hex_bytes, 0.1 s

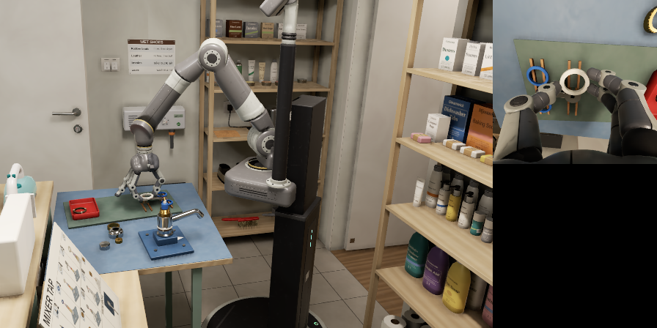R -374 757 1763, 0 100 0, -91 0 -41, 45, tips 0 -36 176, 30 29 178, 0 33 178, -30 106 172. Base. Camera 834, 2 33 94, 100 -5 0

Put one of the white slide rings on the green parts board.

7FB7FD82D7F97F57FDCC6800800800800800800800800800800800800800800800
